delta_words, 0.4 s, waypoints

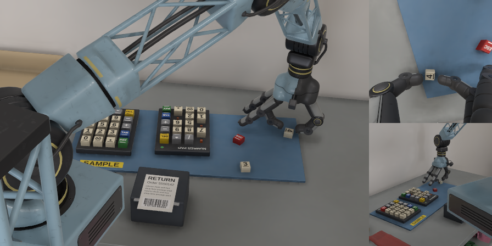R 307 968 1334, -2 100 0, -95 -2 31, 30, tips 0 -28 158, 30 122 160, 0 26 160, -30 124 157. Camera 998, 2 58 81, 100 -3 0

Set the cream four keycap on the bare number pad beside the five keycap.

R left 2 down 9 tipaway 0 close 12t500506500i500503497m500493500r500500501
